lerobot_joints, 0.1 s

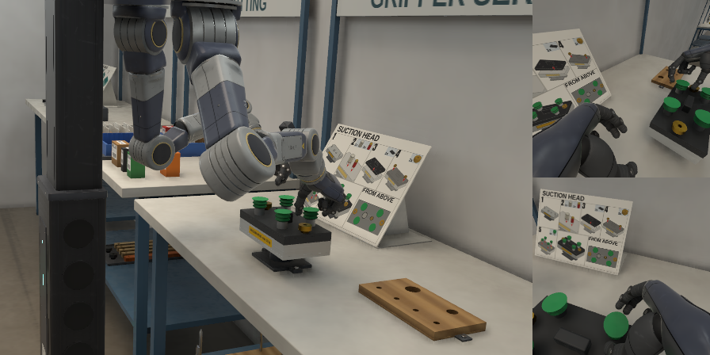R joints 93 49 -125 117 31 -39 54, 391 -125 142, 0 51 -86, 100 -1 0, 49, tips 15 15 124, 24 78 126, 6 78 125, -10 40 66, -22 40 59. L joints 38 16 -20 88 57 -99 -29, 420 163 149, -35 -49 -80, -82 58 0, 44, tips 15 -18 124, 23 -76 125, 6 -76 125, -10 -40 66, -22 -39 60. Torso joints 731. Base. Camera -358 -1336 514, 45 87 -21, 89 -45 6
{"right_j1.pos": 93.1, "right_j2.pos": 48.7, "right_j3.pos": -124.6, "right_j4.pos": 117.1, "right_j5.pos": 31.4, "right_j6.pos": -39.3, "right_j7.pos": 53.9, "right_grip.pos": 51, "right_thumb_x.pos": 15.3, "right_thumb_y.pos": 14.6, "right_thumb_z.pos": 124.5, "right_index_x.pos": 23.9, "right_index_y.pos": 78.3, "right_index_z.pos": 125.7, "right_middle_x.pos": 6.0, "right_middle_y.pos": 78.3, "right_middle_z.pos": 125.1, "right_ring_x.pos": -9.9, "right_ring_y.pos": 39.9, "right_ring_z.pos": 65.5, "right_little_x.pos": -21.7, "right_little_y.pos": 39.7, "right_little_z.pos": 58.7, "left_j1.pos": 37.8, "left_j2.pos": 16.4, "left_j3.pos": -19.9, "left_j4.pos": 87.7, "left_j5.pos": 57.1, "left_j6.pos": -99.0, "left_j7.pos": -29.4, "left_grip.pos": 45, "left_thumb_x.pos": 15.3, "left_thumb_y.pos": -17.5, "left_thumb_z.pos": 124.5, "left_index_x.pos": 23.4, "left_index_y.pos": -76.3, "left_index_z.pos": 125.4, "left_middle_x.pos": 6.4, "left_middle_y.pos": -76.1, "left_middle_z.pos": 125.2, "left_ring_x.pos": -10.0, "left_ring_y.pos": -40.1, "left_ring_z.pos": 65.9, "left_little_x.pos": -21.6, "left_little_y.pos": -38.8, "left_little_z.pos": 59.6, "t1.pos": 730.9, "forward.pos": 0.0, "left.pos": 0.0, "turn_left.pos": 0.0}

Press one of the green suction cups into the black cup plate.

{"right_j1.pos": 92.4, "right_j2.pos": 49.7, "right_j3.pos": -122.5, "right_j4.pos": 119.1, "right_j5.pos": 32.7, "right_j6.pos": -41.5, "right_j7.pos": 54.3, "right_grip.pos": 51, "right_thumb_x.pos": 15.4, "right_thumb_y.pos": 14.1, "right_thumb_z.pos": 124.5, "right_index_x.pos": 23.8, "right_index_y.pos": 78.4, "right_index_z.pos": 125.7, "right_middle_x.pos": 6.0, "right_middle_y.pos": 78.4, "right_middle_z.pos": 125.1, "right_ring_x.pos": -9.9, "right_ring_y.pos": 39.9, "right_ring_z.pos": 66.0, "right_little_x.pos": -20.8, "right_little_y.pos": 38.8, "right_little_z.pos": 59.5, "left_j1.pos": 37.8, "left_j2.pos": 16.4, "left_j3.pos": -19.9, "left_j4.pos": 87.7, "left_j5.pos": 57.1, "left_j6.pos": -99.0, "left_j7.pos": -29.4, "left_grip.pos": 45, "left_thumb_x.pos": 15.2, "left_thumb_y.pos": -17.6, "left_thumb_z.pos": 124.5, "left_index_x.pos": 24.0, "left_index_y.pos": -76.6, "left_index_z.pos": 124.9, "left_middle_x.pos": 6.3, "left_middle_y.pos": -76.7, "left_middle_z.pos": 125.2, "left_ring_x.pos": -10.1, "left_ring_y.pos": -40.1, "left_ring_z.pos": 65.5, "left_little_x.pos": -21.4, "left_little_y.pos": -38.8, "left_little_z.pos": 59.6, "t1.pos": 730.9, "forward.pos": -0.1, "left.pos": 0.0, "turn_left.pos": 0.0}
